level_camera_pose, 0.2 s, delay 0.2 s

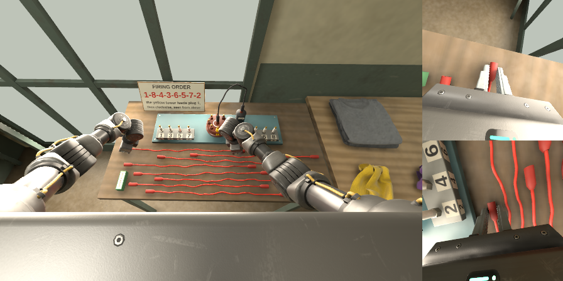R 149 803 405, 35 94 -1, -3 0 -100, 21. L -446 801 417, -58 82 1, 2 0 100, 16. Base. Head 0 60. Camera 818, 0 87 50, 100 0 0
R537701351535594499497500400021 L389700354442582501502500600016 B500500500 E500500

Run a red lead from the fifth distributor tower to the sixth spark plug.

R538700351535594499496500400000 L389699354442582501502500600000
